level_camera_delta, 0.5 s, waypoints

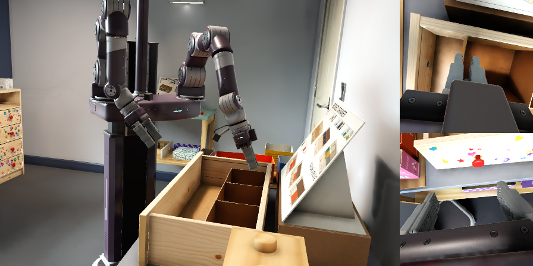R -146 307 1268, 64 76 -8, -13 0 -99, 94. L 204 358 1204, 41 91 -11, -23 -1 -97, 14. Base. Camera 498, 1 21 98, 100 -6 0

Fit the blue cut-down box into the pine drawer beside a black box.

R500500500500500500500 L550409507500522500500 B500500500
